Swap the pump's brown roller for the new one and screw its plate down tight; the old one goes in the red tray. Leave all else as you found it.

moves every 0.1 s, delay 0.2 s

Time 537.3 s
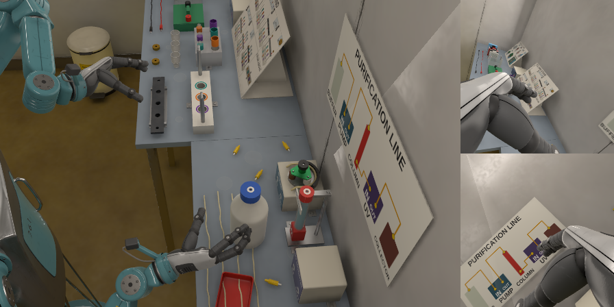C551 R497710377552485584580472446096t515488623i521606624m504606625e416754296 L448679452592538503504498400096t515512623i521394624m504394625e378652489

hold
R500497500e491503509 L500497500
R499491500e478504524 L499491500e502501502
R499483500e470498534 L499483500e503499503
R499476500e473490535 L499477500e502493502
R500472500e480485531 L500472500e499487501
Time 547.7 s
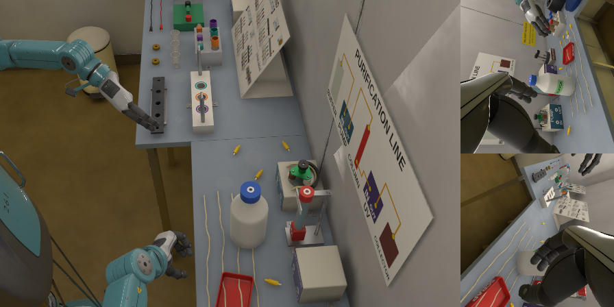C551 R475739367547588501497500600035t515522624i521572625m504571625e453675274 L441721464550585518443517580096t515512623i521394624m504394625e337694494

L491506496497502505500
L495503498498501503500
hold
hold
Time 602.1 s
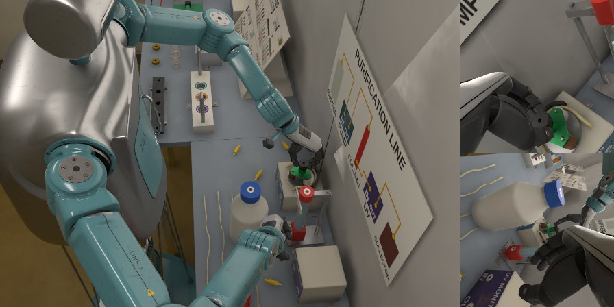C551 R534744381547588500499500600035t515522624i521572625m504571625e479671301 L552751450499600500401499511022t515472624i522435626m504435625e489687513

L500501501501444500500t501487497i499510498m501504499
L500501501501444500500t501490497i499509498m501503499
L500500501500452500500t501488497i499510498
L499499500501469500500t501486496i499511497m500504499
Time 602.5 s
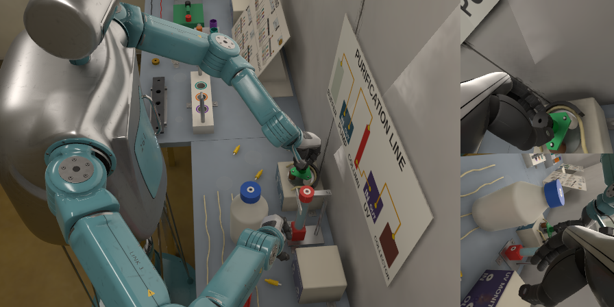C551 R534744381547588500499500600035t515522624i521572625m504571625e479671301 L553751450499600500430499429022t515473624i522435626m504436625e492693495

L499499500501485500500t502484496
L500499500500495500500i499512496
L500499500
hold
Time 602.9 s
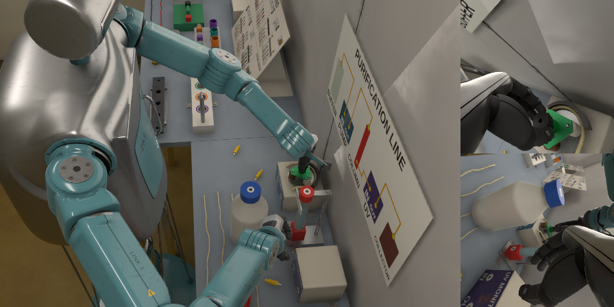C551 R534744381547588500499500600035t515522624i521572625m504571625e479671301 L553751451499600500462500407022t516473624i521435626m504436625e493694479

Lt500489498i499509498m500502499
L500499500
L500492500t499489497e503494503
L499485500
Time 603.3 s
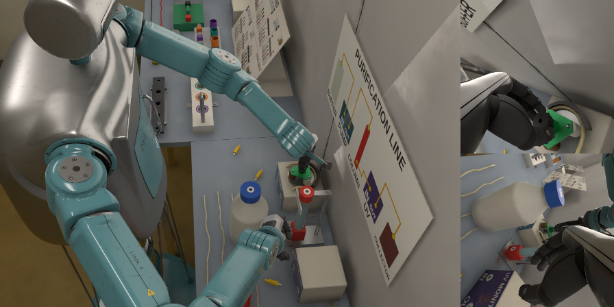C551 R534744381547588500499500600035t515522624i521572625m504571625e479671301 L553751451499600500463499407022t516473624i521435626m504436625e493693479

L497482504500503500500
L493484509500507500500
L488488515500512500500
L484493518500516500500t501488497m501503499
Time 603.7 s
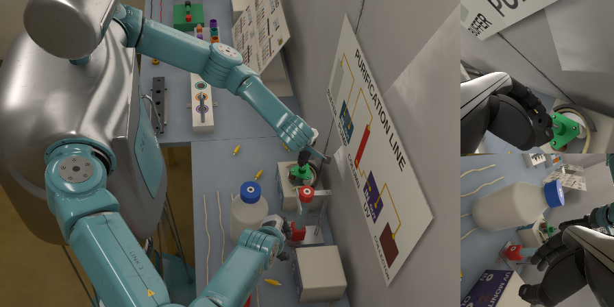C551 R534743381547588500499500600035t515522624i521572625m504571625e479671301 L552746451500600500461500408023t515473624i521435626m504435625e494691482

L482500521500518500500t501487497i499510497m501504499
L481506521500519500500t502485496i499511496m501504498
L481512521500519500500t502484496i499512496m500505498e486502542
L481517520500518500500e484501539
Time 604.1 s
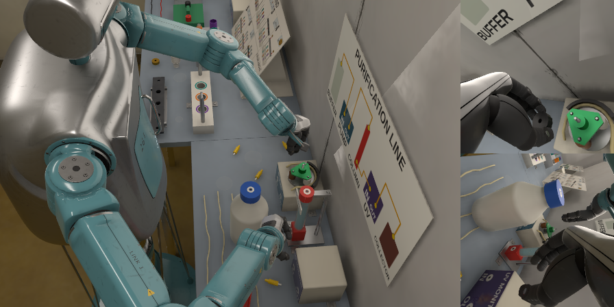C551 R534744381547588500499500600035t515522624i521572625m504571625e479671301 L545743459500600500440500420023t515473624i521435626m504435625e492693499

L482523520500518501500m500504499
L482527519500518501500
L483530518500518501500t501487496i500510497m501503499
L484531516500519501500t501489497i500508498m501502499
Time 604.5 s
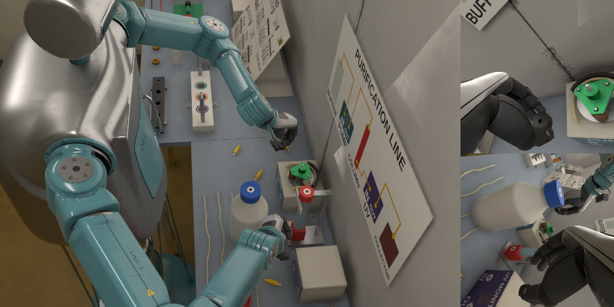C551 R534743381547588500499500600035t515522624i521572625m504571625e479671301 L538750467500600500423500436022t515473624i521435626m504436625e485694515

L485530515500519500500
L485530515500518500500
L486529514499518500500m500503499e482498520
L487528513499518500500
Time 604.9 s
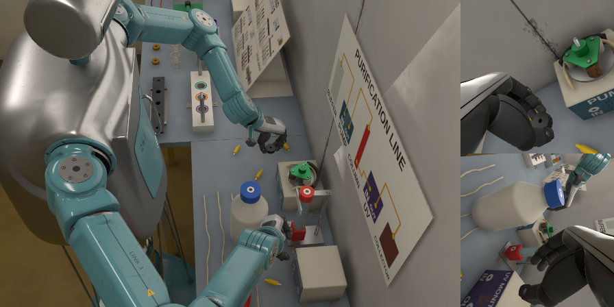C551 R534743381547588500499500600035t515522624i521572625m504571625e479671301 L531762474499600501409500459023t515473624i522435626m504435625e475696526

L489529512500516500500t501488497i499509497
L490531510500513500500t501489497
L495528506500508500500
L498524502
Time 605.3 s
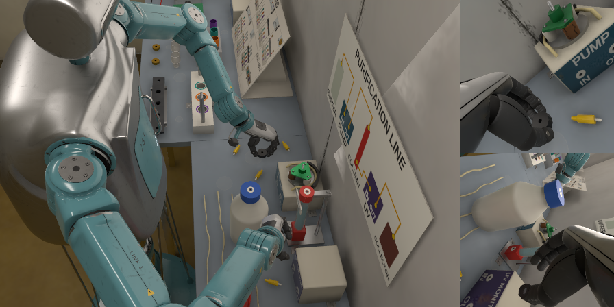C551 R534743381547588500499500600035t515522624i521572625m504571625e479671301 L525776480499600501401499486023t515473624i521435626m504435625e468696533

L500514499
L500506499
Lt501488497
Lt501486497i499509498m500503499
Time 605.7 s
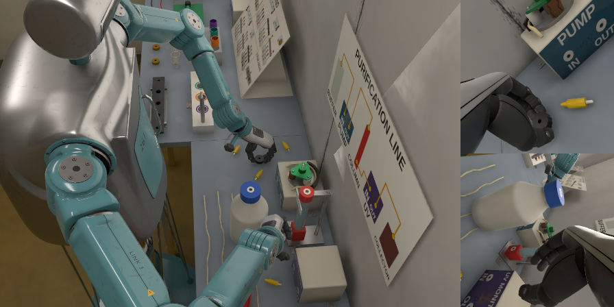C551 R534743381547588500499500600035t515522624i521572625m504571625e479671301 L524784480499600501400499491023t515473624i521435625m504436625e466699532

Lt501484496i499510497m500504499
L500500500i499511497
hold
hold
hold
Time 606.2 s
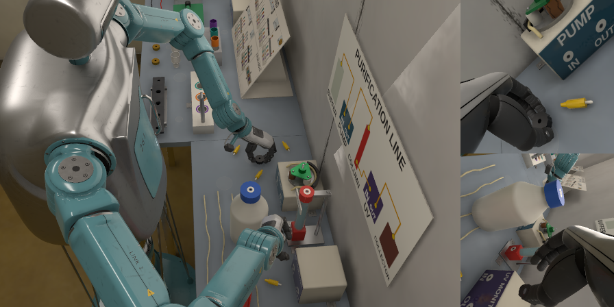C551 R534744381547588500499500600035t515522624i521572625m504571625e479671301 L524784480499600500400499491022t515473624i521435626m504436625e466699532

L500500500
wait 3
Lt501488497i500509498m500503499
L500501500t500496499i500503499m500501499
Lt500501500i500499500m500499500
Lt500501500m500499500
Lt500502500i500498500m500498500
Lt500502500i500498500m500497500
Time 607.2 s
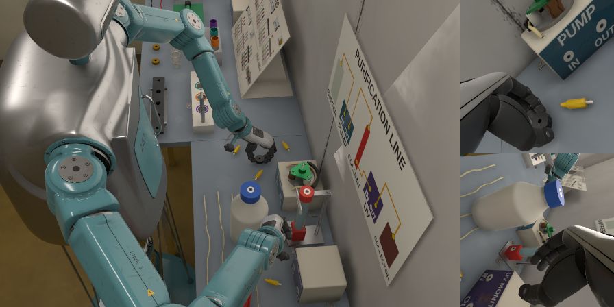C551 R534743381547588500499500600035t515522624i521572625m504571625e479671301 L524784480499600500400499491024t515474624i521434626m504435625e466699532

L500501501t500505500i500494500m500494500
Lt500504500
Lt500502500i500497500
L500500500
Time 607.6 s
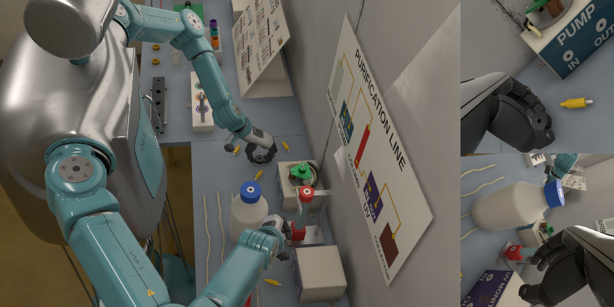C551 R534743381547588500499500600035t515522624i521572625m504571625e479671301 L524784480499600500400499491028t515476624i521432626m504433625e466700532

L500498500
L500490500
L501479499500501499500
L507468495500506500500
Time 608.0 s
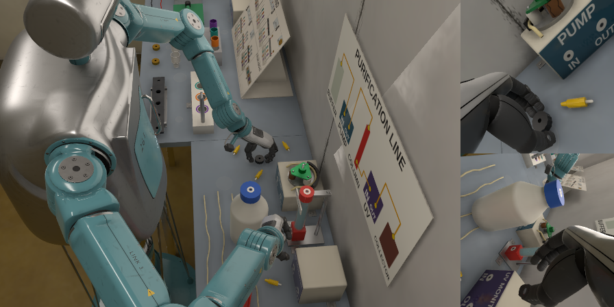C551 R534743381547588500499500600035t515522624i521572625m504571625e479671301 L524784481499600500400499491035t515478624i521428626m504428625e466699532

L513462490500511500500
L517461484500515500500e515476503
L517464479501518500500
L516465475501519499500
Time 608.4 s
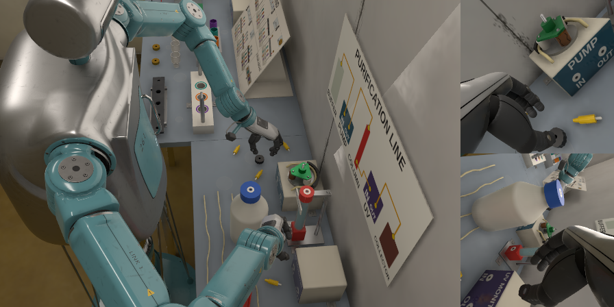C551 R534743381547588500499500600035t515522624i521572625m504571625e479671301 L528770478500600500400500501035t515478624i521428626m504428625e467694535

L514466473500519499500
L513467471500519499500
L514469470500519499500
L518473471500519500500
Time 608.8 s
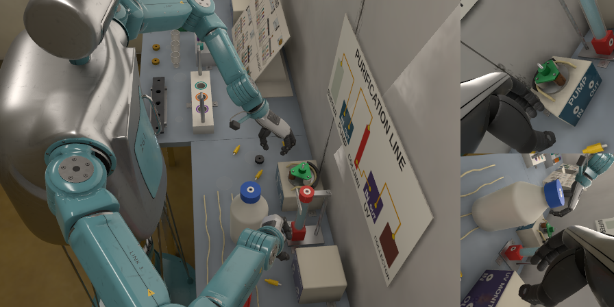C551 R534743381547588500499500600035t515522624i521572625m504571625e479671301 L534756467501600501404501528035t515478624i521428626m504428625e474685534

L522479473500519501500e523479481
L526487476499518501500e523480478
L528494480499517501500
L525506487499514501500
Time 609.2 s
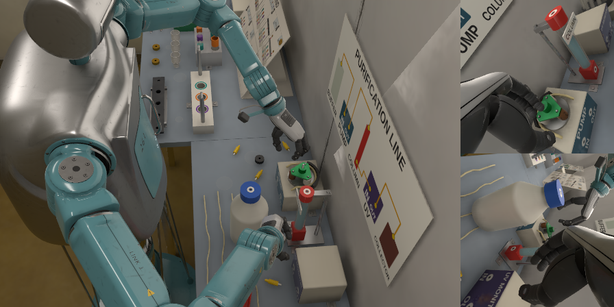C551 R534743381547588500499500600035t515522624i521572625m504571625e479671301 L542746455501600501415500553035t515478624i521428626m504428625e483677528

L519516492500510501500
L510522496
L503523499
L500519501
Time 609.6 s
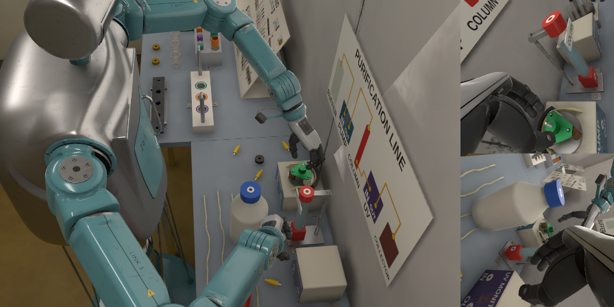C551 R534744381547588500499500600035t515522624i521572625m504571625e479671301 L552749450500600501426499567035t515478624i521428626m504428625e490674519

L500514500
L500507500
hold
hold
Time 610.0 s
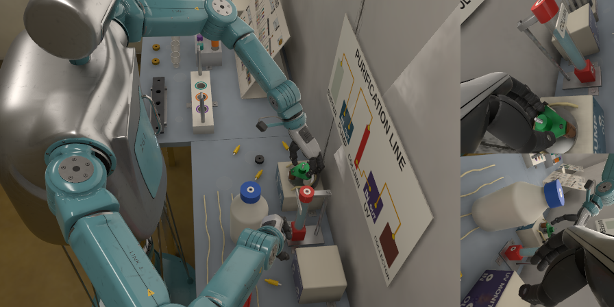C551 R534743381547588500499500600035t515522624i521572625m504571625e479671301 L552756450500600501426499568035t515478624i521428626m504428625e491679516

Lt500497500i500504500m501503500
Lt500495500i500506500m501505500
Li500507500
Lt500496500i500507499m500505500
Lt500496500i500507499m500505500
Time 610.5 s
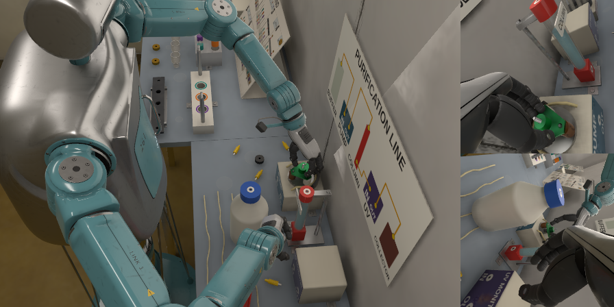C551 R534743381547588500499500600035t515522624i521572625m504571625e479671301 L552756450500600501426499567028t515475624i521432626m504431625e490679516

Li500506500m500505500
Lt500496500m500505500
Lt500496500i500499500m500505500
Lt500499500m500505500
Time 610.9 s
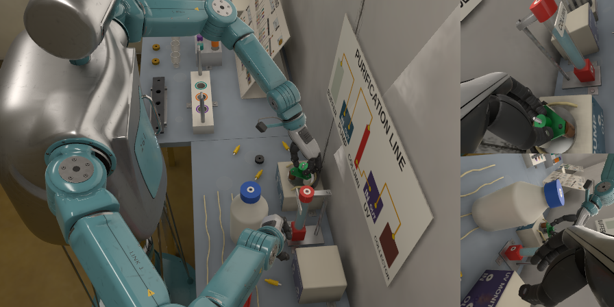C551 R534743381547588500499500600035t515522624i521572625m504571625e479671301 L552756450500600501426500567018t515471624i521439626m504438625e490679516

Lt500499500i500504499m500501500
L500501500t500494498i500507498m500502498
hold
Lt501493498i499506499
Lt501493498
hold
Li500506498
